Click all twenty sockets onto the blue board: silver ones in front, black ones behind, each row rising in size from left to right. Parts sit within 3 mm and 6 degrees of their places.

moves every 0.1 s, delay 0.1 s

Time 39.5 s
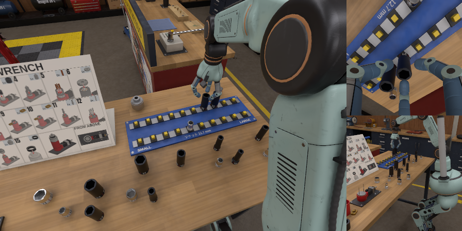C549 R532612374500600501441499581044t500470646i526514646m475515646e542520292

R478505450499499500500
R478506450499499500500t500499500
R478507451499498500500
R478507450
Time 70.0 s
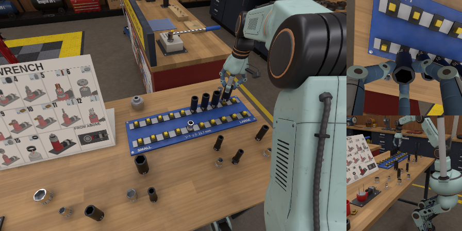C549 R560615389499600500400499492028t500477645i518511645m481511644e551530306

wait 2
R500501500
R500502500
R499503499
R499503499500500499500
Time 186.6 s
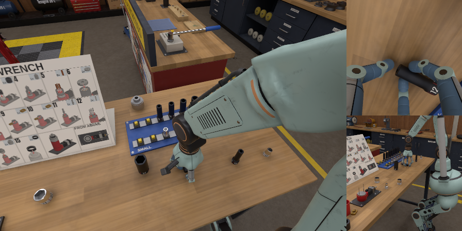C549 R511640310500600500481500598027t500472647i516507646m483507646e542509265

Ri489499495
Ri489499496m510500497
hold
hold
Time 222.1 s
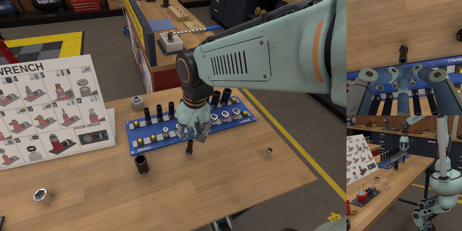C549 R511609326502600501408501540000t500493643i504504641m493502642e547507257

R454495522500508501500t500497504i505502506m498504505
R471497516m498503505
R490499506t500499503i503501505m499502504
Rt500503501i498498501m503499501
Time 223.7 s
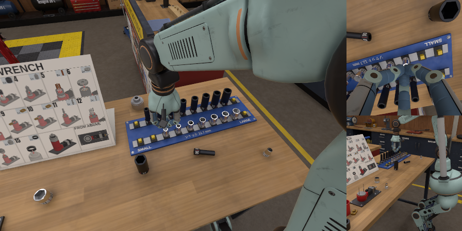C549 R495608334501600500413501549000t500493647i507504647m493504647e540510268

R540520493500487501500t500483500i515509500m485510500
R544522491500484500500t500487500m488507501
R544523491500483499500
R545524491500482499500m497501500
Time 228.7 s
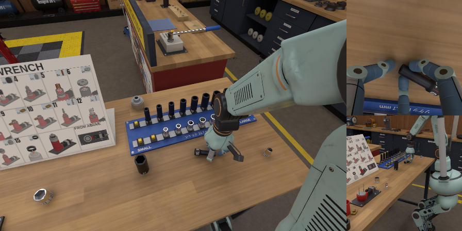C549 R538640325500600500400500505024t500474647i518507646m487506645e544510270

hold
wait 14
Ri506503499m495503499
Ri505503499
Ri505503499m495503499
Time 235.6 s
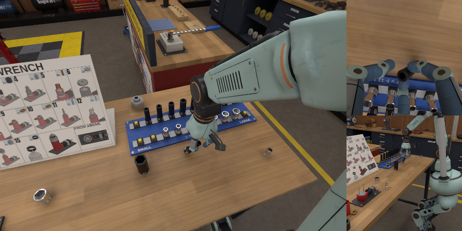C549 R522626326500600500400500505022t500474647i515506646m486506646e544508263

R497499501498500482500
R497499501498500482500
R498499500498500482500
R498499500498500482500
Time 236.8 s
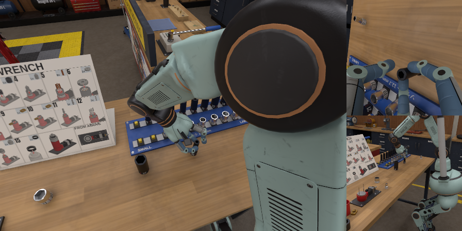C549 R521625326563578493422563503022t500474647i515507646m486506646e526518283

R500500500501500499500
R499499499505500495500
R499499498509500491500
R498500499507500493500
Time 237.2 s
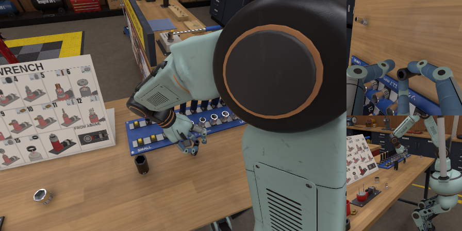C549 R520625326565576495424565505022t500474647i515507646m486506646e525518283

R499500500
hold
hold
hold
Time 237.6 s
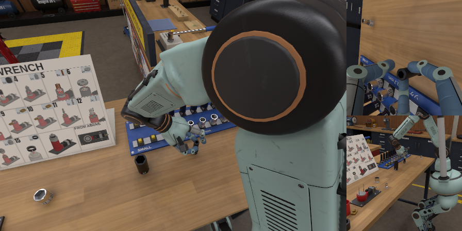C549 R520625326570572500428569509022t500474647i515507646m486506646e523519283

R500501500
R500502500
R500503500
R500502500
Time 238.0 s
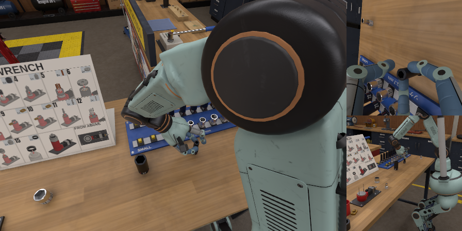C549 R520625326570572500428569509022t500474647i515507646m486506646e523519283

R500502500
R500503500
R500503500
R500503500
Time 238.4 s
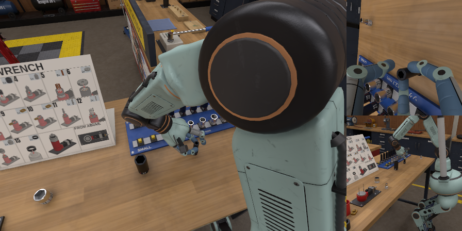C549 R520626326570572500429569509022t500474647i515506646m486506646e522520284

R500499500
hold
hold
hold
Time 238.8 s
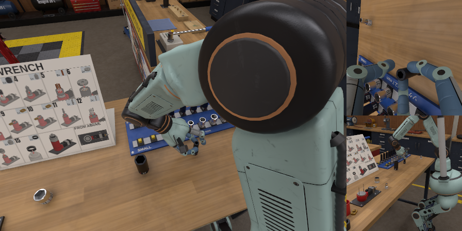C549 R520626326570572500428569509022t500474647i514506646m486506646e522520284

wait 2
Ri496500498m504499498
Ri499500500m501500500
Rt500498500i502501500m498501500
Rt500495500i503502500m496502500
Rt500492500i511508500m488508500
Rt500497500i511508500m488509500
Ri508507501m492507501
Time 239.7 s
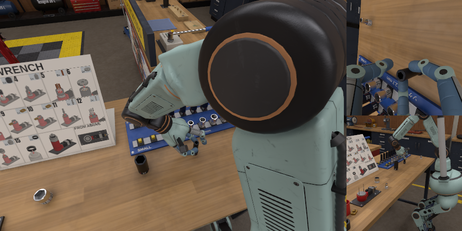C549 R520626326570572500428569509031t500470647i518508646m481508646e522520284

hold
hold
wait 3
R500497500
R500490500
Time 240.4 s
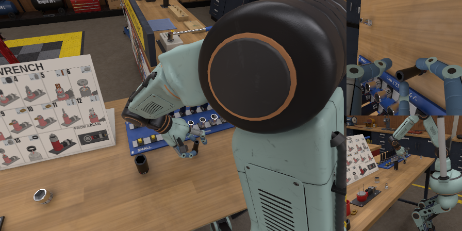C549 R520626326570572500428569509046t500469647i526515647m473515647e522520284

R500488499500500505500
R501490499500500511500
R502493500500500515500
R502494500500499517500
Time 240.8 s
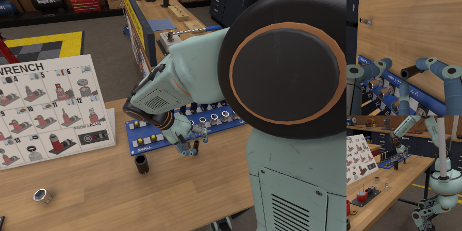C549 R520622326564577500423563509045t500469647i526515647m473515647e527516280

R502494500500499517500
R502494500499500517500
R501495500499500517500
R502495500500499517500
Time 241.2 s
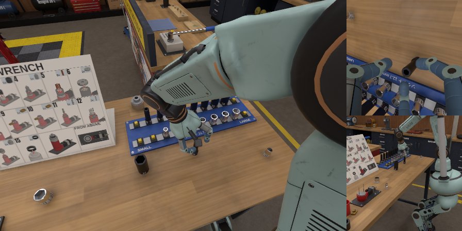C549 R520620326542591500410542508045t500469647i526515647m473515647e537511271

R502494500500499517500
R502494501500499517500
R502495501499500517500
R502495501499500516500
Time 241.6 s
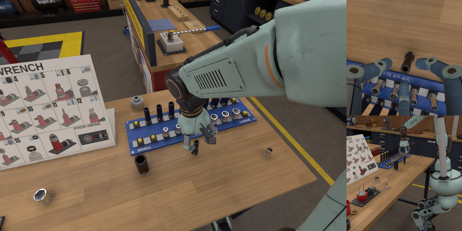C549 R520618326518598500402518507045t500469647i526515647m473515647e544508263

R502496502500499513500
hold
R500500500
hold
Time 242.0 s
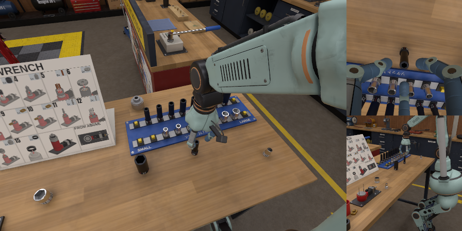C549 R521617327500600500400500506045t500469647i526515647m473515647e546507258

hold
R500507500500505500500t500512500i490494500m511494500
R500514500500510500500
R500517501500510500500t500513500i489494500m511494500
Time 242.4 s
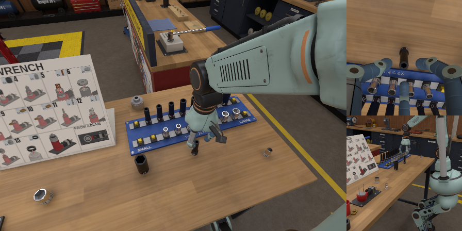C549 R521618327500600500400500509042t500471647i525514647m475515647e546507259

R499516501501508500500t500504499i497498499m503498499
R500512500501505500500t500506497i492496496m508495496
R500508499t500505500i496498500m505497500
R500504500t500501501m503498501
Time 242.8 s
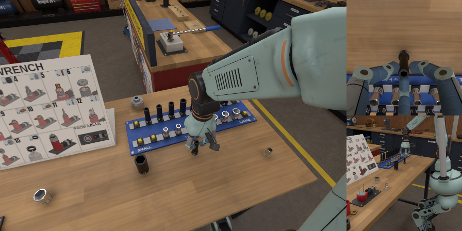C549 R520624327500600500402500521019t500483646i515509646m485509646e544508262

Rt500501499i498499499m503498498
Rt500508495i490494493m512493492
Rt500515491i482489487m519489486
Rt500516492i482490488m519489487
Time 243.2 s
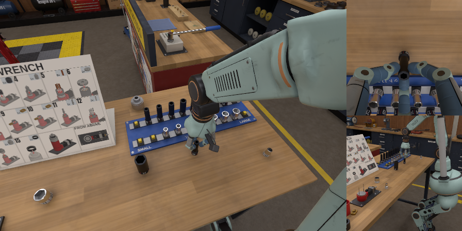C549 R520625327500600500402500521015t500484646i513507645m487508646e544508263

Rm517489489
Rt500509496i488496494m509492495
hold
hold
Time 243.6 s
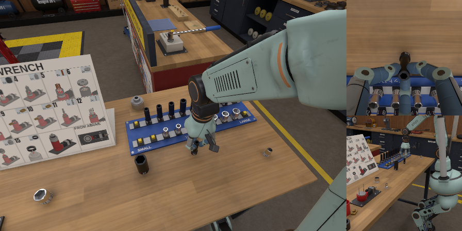C549 R520626327500600500402500521012t500485645i513506644m489508644e544508263

R498490500m510492494
R494480501499501499500
R479476502499504499500
R463477504499506499500
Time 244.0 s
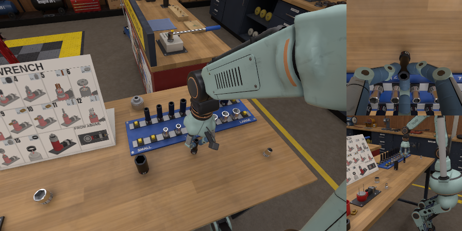C549 R519621327501600500402501522013t500485645i512506645m488508645e545507261

R451482506499508499500t500511494i486494492m512490492
R447490508499510500500t500512493i484493491m514489490
R447494512499511500500t500514492i482491489m516487489
R448495517499511500500
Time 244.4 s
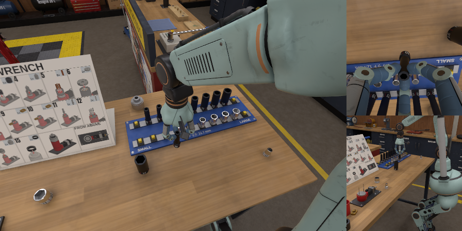C549 R500614329503600499406503533012t500485645i512506644m488507645e541509266

R451496524499510500500
R453496529500510501500m515488489
R457496534500511501500
R461497538500510501500
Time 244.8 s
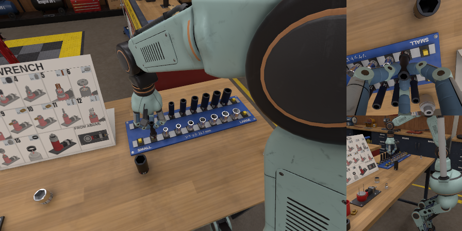C549 R479612339504600497412504547012t500486645i512506644m489507645e529516279

R465500537500507501500
R471503532501503501500
R481508522501501501500
R490511511
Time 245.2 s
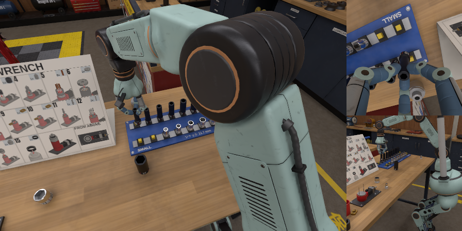C549 R464612354503600496418504556012t500486645i512506644m489507645e517527292

R496508505
hold
hold
hold
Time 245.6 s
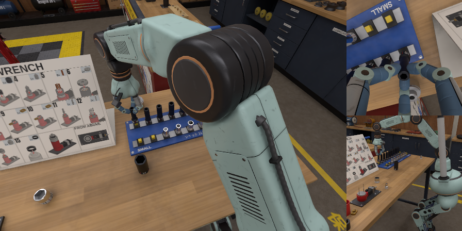C549 R461615358502600497418504557012t500486645i512506644m489507645e514531295

R501501500501499500500i482492489m514487489
R501503499502496500500
R501504499502495501500
R501505500
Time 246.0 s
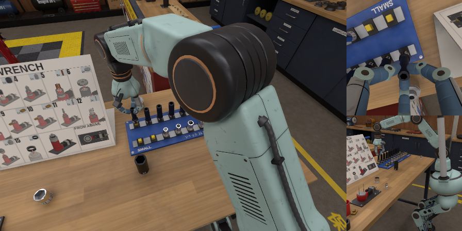C549 R461616357502600498416503554012t500485645i512506644m488507645e514530294

R501506501
R500506500
R500505500
R500505500
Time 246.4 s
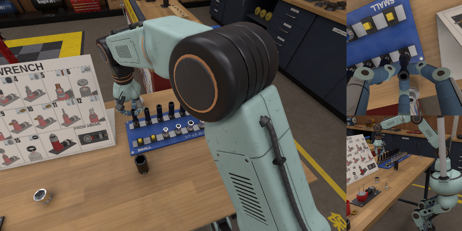C549 R461618357502600499415502553012t500485645i512506644m488507645e515530295

R500507500
R500508500
R500508500
R500509500
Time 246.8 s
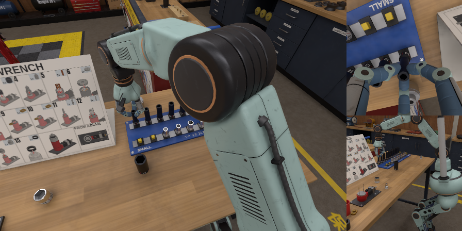C549 R461620358501600500415501553012t500485645i512506644m488506644e514530295

R500511500
R500512500i484492491m514488491
R500511499
R500513499i484491490m517490490
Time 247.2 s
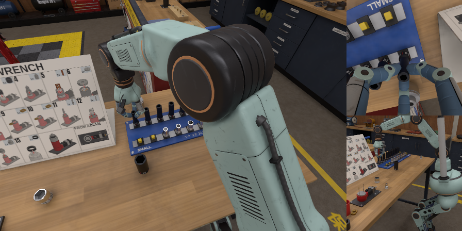C549 R461621358501600500415501553011t500486644i511506644m488506644e514531295

R500500501
hold
hold
hold
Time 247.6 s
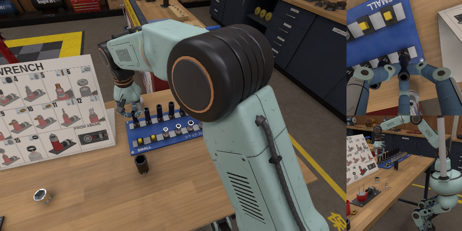C549 R461621358501600499415502553012t500486644i512506644m488507644e514531295

hold
hold
R501499499
R501498499
R501498499
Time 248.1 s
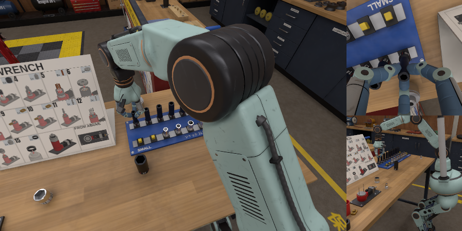C549 R461621358501600499415502553012t500486644i512507644m488507645e514531295

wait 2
R500498500t500510495i487493493m513492492
R500497500t500503499i495498498m505497498
R500489500t500499500i501501500m499501500
R499480497t500497500i502502500m497502500
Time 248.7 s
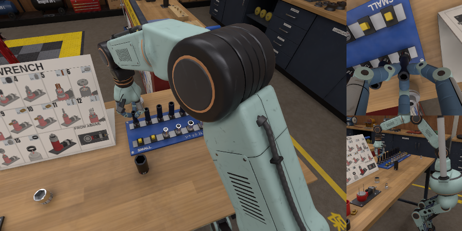C549 R461621358502600499415502553013t500485645i512507644m488507645e514530295

R494474487t500495499i504502499m496502499
R488475475500499501500t500482501i516509501m484509501
R482486465t500481502i518510502m482510502
R479498458500499500500t500484501i516509502
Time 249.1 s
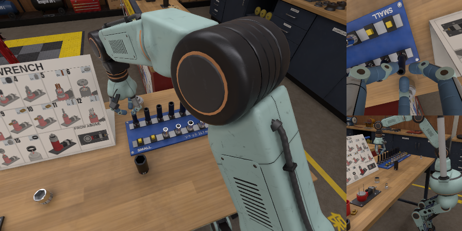C549 R458611352501600500415501552025t500478645i517510644m482510645e516526290

R477506455500499500500
R476510454500498500500t500497500m497502500
R476511456m498501500
R473511456499499501500m499501500
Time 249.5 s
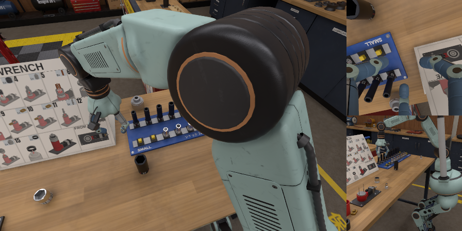C549 R449612333501600501414501550058t500463646i532519646m468518647e514523283

R470511458499498501500
R469512461
R466512464499499500500
R463511466499498500500
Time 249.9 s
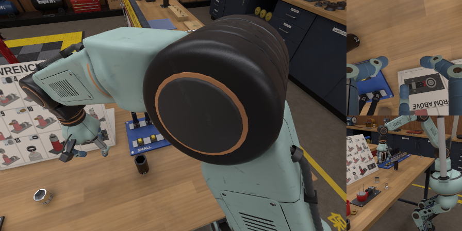C549 R436617315501600500412501548060t500462646i532519646m467519647e509523278

R460511467
R459511470500499501500
R459512471500499501500
R459511472
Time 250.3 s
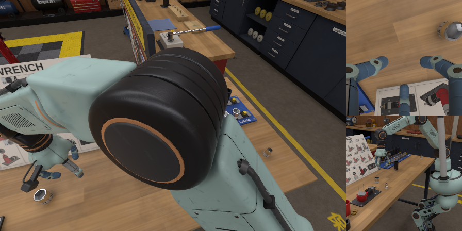C549 R419622301501600500412501547060t500462646i532519646m467519647e497530275

R462510475500499501500
R467509478
R475507484
R483505489
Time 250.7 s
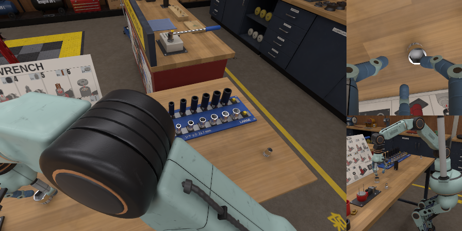C549 R403626290501600500411501546060t500462646i532519646m467519647e484539271

R492502494
hold
hold
R500500501
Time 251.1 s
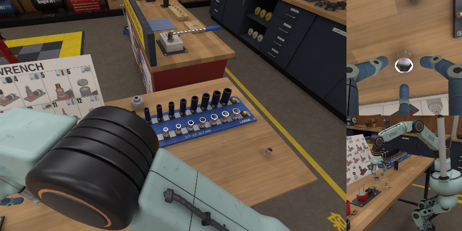C549 R399628287501600500411500546060t500462646i532519646m467519647e481543270

R500502501t500505500i496497500m505497500
R500508501t500511500i490494500m510494500
R500515501t500511500m511494500
R500519501t500511500i490494500m510494500
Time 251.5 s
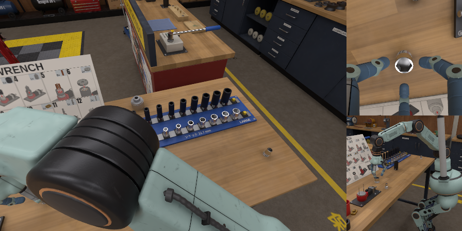C549 R399629287500600500411500546051t500467646i529517646m471517647e481543270

R500518500t500505499i493496498m508495497
R500511500t500503500i497498500m503498499
R500504500t500506498i493496497m508495497
R500502500t500512495i486492493m514492493
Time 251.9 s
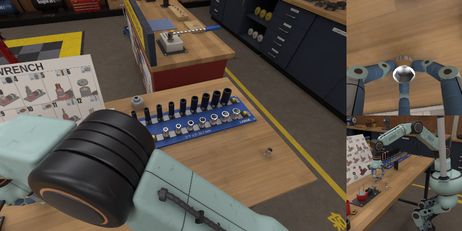C549 R399636287500600500411500546031t500476646i520511646m481511645e479545271

Rt500519491i477487487m523487487
Rt500519491i477487486m523487486
Ri478487487m521488487
Rt500517492i479488488m521488488
Rm520488488
Rt500516493i480488489m520489489
Rm519489489
R500499500t500519491i477487486m522487486
R501491501t500522489i473485483m526485483
R505482503t500522488i473484482
